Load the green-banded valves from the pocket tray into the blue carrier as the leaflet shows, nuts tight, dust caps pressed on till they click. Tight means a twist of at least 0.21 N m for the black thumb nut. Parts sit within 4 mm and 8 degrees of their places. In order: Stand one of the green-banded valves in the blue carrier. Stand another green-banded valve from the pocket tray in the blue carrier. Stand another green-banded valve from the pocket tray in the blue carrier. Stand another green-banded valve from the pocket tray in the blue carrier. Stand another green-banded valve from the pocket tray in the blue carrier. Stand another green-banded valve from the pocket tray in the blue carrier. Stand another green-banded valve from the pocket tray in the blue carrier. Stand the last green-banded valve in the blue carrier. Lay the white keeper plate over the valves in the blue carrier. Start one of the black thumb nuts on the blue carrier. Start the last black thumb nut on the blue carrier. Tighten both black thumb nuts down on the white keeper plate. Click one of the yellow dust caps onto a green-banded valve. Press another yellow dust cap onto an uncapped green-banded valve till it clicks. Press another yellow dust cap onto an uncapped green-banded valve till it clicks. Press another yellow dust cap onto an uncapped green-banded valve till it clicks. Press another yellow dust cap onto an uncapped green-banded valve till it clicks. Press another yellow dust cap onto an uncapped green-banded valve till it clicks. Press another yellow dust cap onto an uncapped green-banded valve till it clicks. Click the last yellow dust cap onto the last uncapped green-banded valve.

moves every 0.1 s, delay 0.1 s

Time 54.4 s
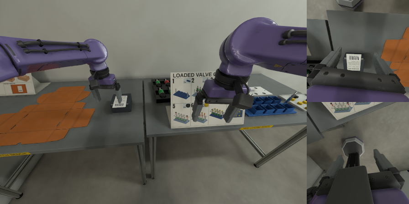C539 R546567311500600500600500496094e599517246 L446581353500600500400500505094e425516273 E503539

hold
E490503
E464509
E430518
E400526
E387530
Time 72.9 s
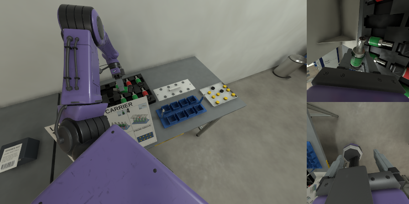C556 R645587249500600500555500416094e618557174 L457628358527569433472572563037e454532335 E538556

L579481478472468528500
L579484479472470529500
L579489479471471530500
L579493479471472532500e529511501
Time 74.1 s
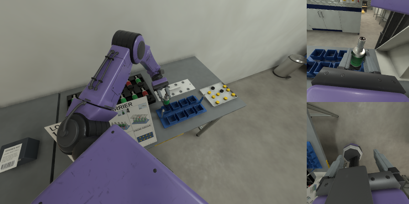C556 R645587249500600500555500416094e618557174 L520633341536531412407505464037e479552339 E538556

L503508499496497505500
hold
hold
hold
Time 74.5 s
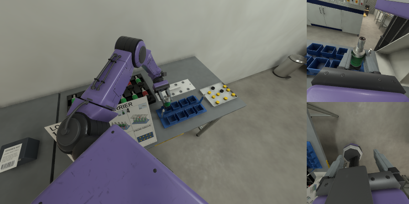C556 R645587249500600500555500416094e618557174 L521635341537530412408500461037e479554340 E538556

L500506499499500500500
L500513499
L499520499
L499523499
L499523500
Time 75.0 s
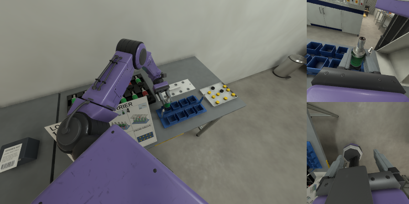C556 R645587249500600500555500416094e618557174 L521639341537529412408500461037e480559341 E538556

L500521499
L500514500
hold
L500502500
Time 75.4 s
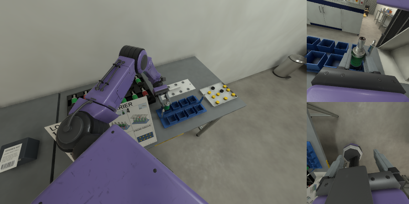C556 R645587249500600500555500416094e618557174 L521645341537529412408500461037e480564342 E538556

hold
hold
hold
L500502499500500500515
L500502499500500500508
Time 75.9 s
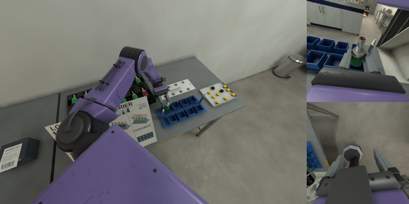C556 R645587249500600500555500416094e618557174 L521645341537529412408500461037e480564342 E538556

hold
hold
L499494503
L496484508e499490499
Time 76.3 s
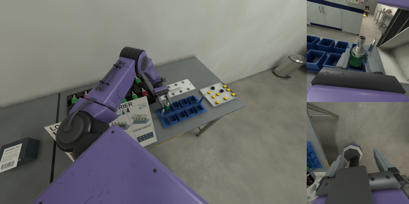C556 R645587249500600500555500416094e618557174 L521646341537529412408499461045e480564342 E538556

L487479516503500501500e493484501
L474481522506499503500e490478500
L457487527511498505500e485473500
L440492529515498506500e485470498
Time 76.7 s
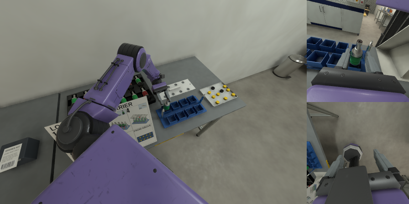C556 R645587249500600500555500416094e617557174 L516640346537533413408499461045e477558342 E538556

L427495527517498507500e485468496
L420496524517498507500e485471496
L417497520517498508506
L415499517516499507500
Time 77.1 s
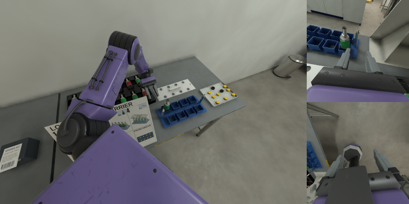C556 R645587249500600500555500416094e618557174 L494639354537550422409500458045e472548341 E538556

L414500514515499507500
L413501511514500507500e484489499
L413501508513500507500e485493500
L413502506513500507500e485496501
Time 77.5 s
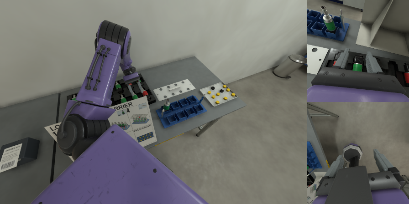C556 R645587249500600500555500416094e618557174 L466638359534565432410501456051e466543340 E538556

L413503505512500507500e481500503
L413504503512500507500e478502504
L413505502511501507500e474506505
L413506501511501506500e471508505
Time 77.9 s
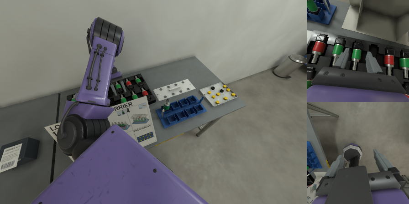C556 R645587249500600500555500416094e618557174 L439639361529576442410501455051e459543341 E538556

L413507500511501506500e467511505
L412507500511501506500e464514505
L412508499511501506500e461515503
L412508498510501506500e457519502
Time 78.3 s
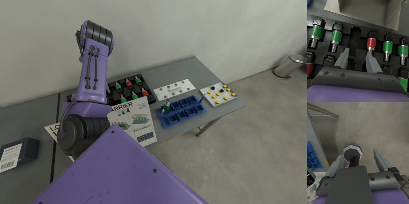C556 R645586249500600500555500416094e618557174 L411641361525584451410501456051e448547343 E538556

L413509498510501506500
L413510497511501506500
L415511497511501506500
L419512497511501506500
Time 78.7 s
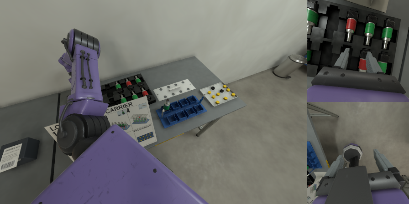C556 R645587249500600500555500416094e618557174 L384644360520590461410501457051e432554341 E538556

L430511498511501506500
L445509499510501506500
L464506500508500505500
L481503500505500503500
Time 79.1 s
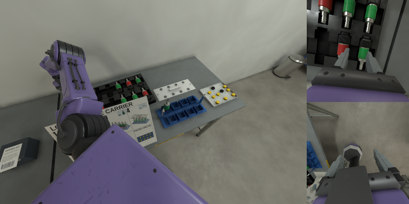C556 R645586249500600500555500416094e618557174 L363648359514595471410501457051e420559337 E538556

hold
hold
hold
hold
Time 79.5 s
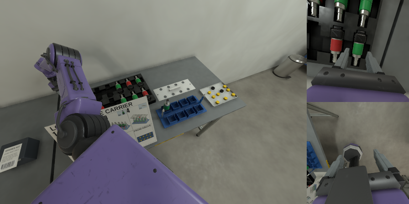C556 R645587249500600500555500416094e618557174 L359648359513596474410500457051e419559337 E538556

L500510500
L500520500
L500528499
L499528499
L500525500e496516499
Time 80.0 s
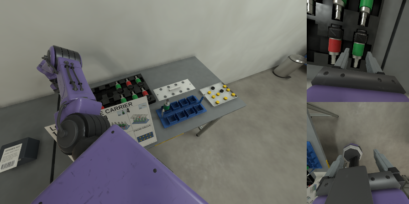C556 R645587249500600500555500416094e618557174 L359654359513596474410500457051e417563337 E538556

L499520500
L500513500
L500506500500500500460
L500502500500500500460
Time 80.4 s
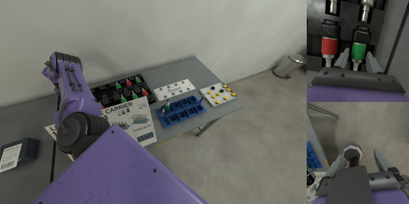C556 R645586249500600500555500416094e618557174 L359660359513596474410500457050e416567336 E538556

L500500500500500500463
hold
L500498500
L500489500
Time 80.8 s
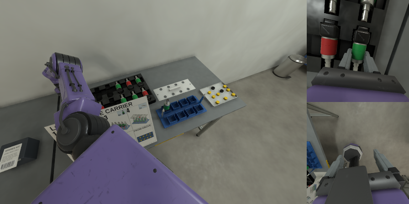C556 R645586249500600500555500416094e618557174 L359660359513596474410500457037e416567336 E538556

L502478500
L509471500
L519470500498501501500
L536470499494503499500
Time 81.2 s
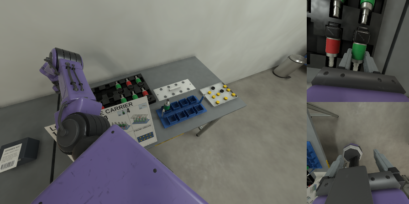C556 R645586249500600500555500416094e618557174 L361653359512596474410500457037e420561338 E538556

L552470499490508497500
L567468498488520490500e551472512
L576468498488532484500e551470508
L582468497490541477500e548469503
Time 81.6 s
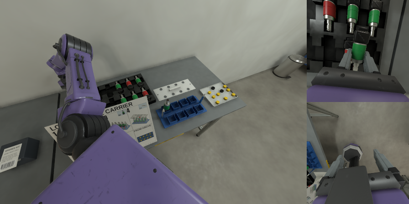C556 R645586249500600500555500416094e618557174 L379644359513591462404503473037e435552342 E538556

L584469496491545473500
L584470495493546470500
L584470496494546467500
L585471496495544465500
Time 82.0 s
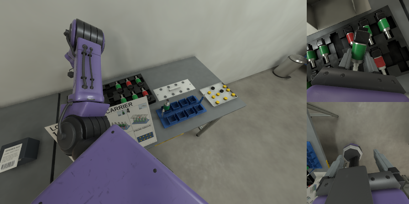C556 R645587249500600500555500416094e618557174 L406634358517583447408532521037e448541340 E538556

L585472496495543462500e518473486
L585472495497542460500e513476487
L586473495498541458500
L586473495499539457500
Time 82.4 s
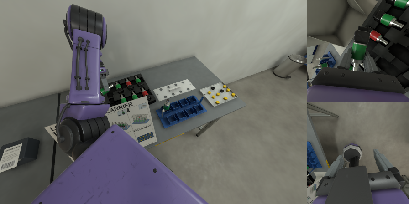C556 R645587249500600500555500416094e618557174 L433626357522573435447565555037e453533336 E538556

L586474494500537456500
L586474494501535454500e494491493
L586475494502533453500e493496496
L587475494503531452500e494502501
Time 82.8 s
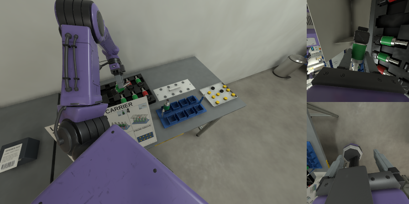C556 R645587249500600500555500416094e618557174 L460618355527561426507576565037e452529333 E538556

L587476494504529452500e495506504
L587478493504527451500e497511508
L587480492505525451500e502516511
L587483492505522451500e508522514
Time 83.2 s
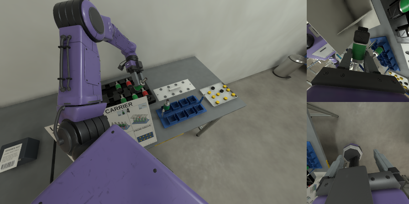C556 R645587249500600500555500416094e618557174 L488611353531549419563554556037e452531335 E538556

L588487492505520452500e516526515
L587495491504516456500e525532517
L585504490502512462500e534536516
L578521491499507473500e542543514
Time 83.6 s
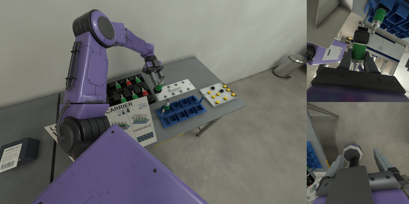C556 R645587249500600500555500416094e618557174 L515608350535536414590513542037e459540340 E538556

L569538491498503483500
L553555493
L536563495
L520558497500499498500
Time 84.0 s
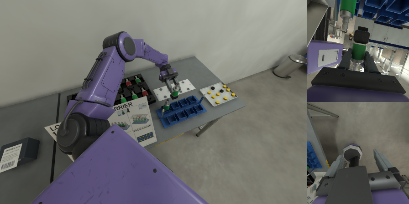C556 R645587249500600500555500416094e617557174 L534623348536529412592501538037e472557343 E538556

L509546499
L503528499
hold
hold
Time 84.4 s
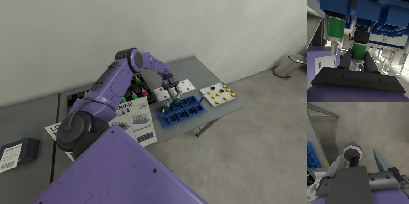C556 R645587249500600500555500416094e618557174 L536635347537529412592500539037e476567343 E538556

L501500500
hold
hold
L500506501
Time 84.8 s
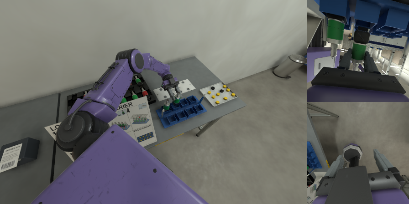C556 R645587249500600500555500416094e618557174 L536635347537529412592500539037e476567343 E538556

L500513501
L500520501
L500523501
L499523500
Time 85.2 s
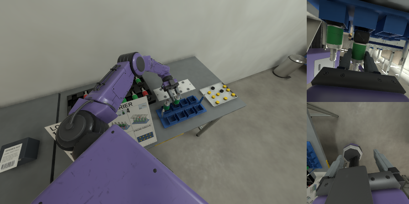C556 R645587249500600500555500416094e618557174 L536640348537529412592500539037e477572343 E538556

L499521500
L499514500
L500508500
hold
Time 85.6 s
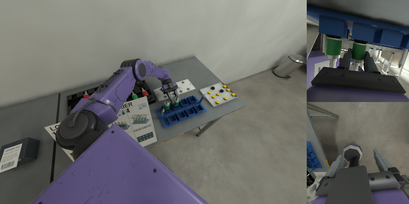C556 R645587249500600500555500416094e618557174 L536646348537529412592500539037e478577343 E538556

hold
hold
hold
L500502499501501500515
L500502499501501500508
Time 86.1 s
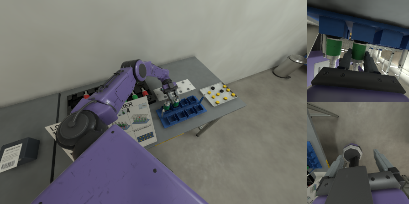C556 R645587249500600500555500416094e618557174 L536646348537529412592500539046e478578343 E538556

hold
hold
L498494503
L496484509
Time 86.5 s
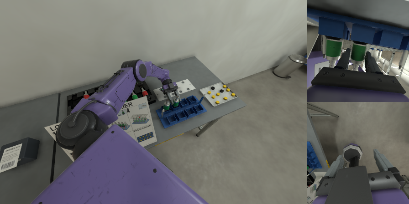C556 R645587249500600500555500416094e618557174 L536646348536530412592500538045e478577343 E538556

L488479516502499501500
Re500501500 L475481523507499503500e488473505
L458489529512498506500e483465505
L442495536516498508500
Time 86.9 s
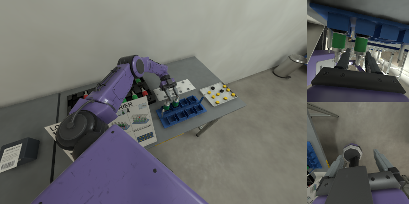C556 R645587249500600500555500416094e618557174 L530640354537536414592500539045e475570344 E538556

L429499540518498509506
L422501541519498509500
L418503539519499510500
L416504537519499510500e473473499
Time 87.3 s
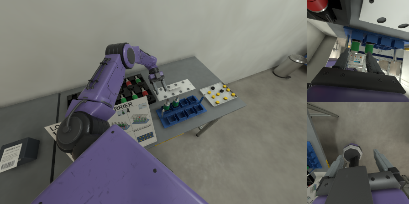C556 R645587249500600500555500416094e618557174 L507640367535556424591501542051e465559345 E538556

L415506535519499510500e475476498
L414507533519499509500e476479497
L414508531518500509500
L413509529517500508500
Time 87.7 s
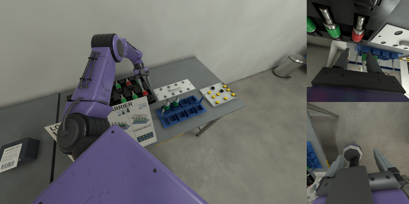C556 R645587249500600500555500416094e618557174 L480642378529573438590501544051e456552344 E538556

L413509528516500508500
L412510527516500508500
L414509526515500507500e474502498
L417509524515500507500
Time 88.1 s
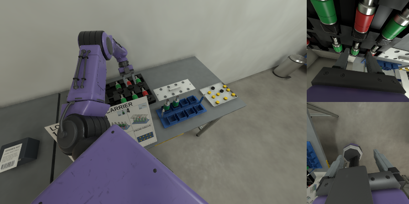C556 R645587249500600500555500416094e618557174 L452645386523585452590500544051e447551344 E538556

L428508521513500506500
L443506517511500505500
L463504511508500504500
L480502506
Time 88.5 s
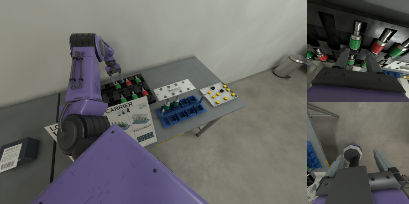C556 R645586249500600500555500416094e618557174 L432647392519591463589500545051e440553343 E538556

L492501503
hold
hold
L500500500
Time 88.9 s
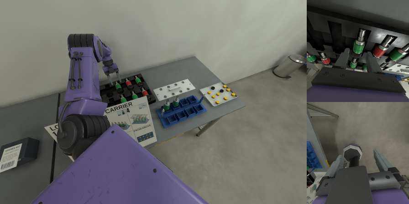C556 R645587249500600500555500416094e618557174 L430647393518592465589500545051e439553343 E538556

L500502500
L501510500
L502519500
L502526500
L502527501
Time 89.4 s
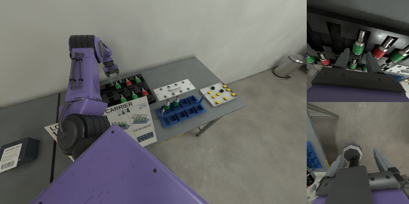C556 R645586249500600500555500416094e618557174 L430651393517592465590500545051e440556344 E538556

L500525500
L500520500
hold
L500506500501499500460
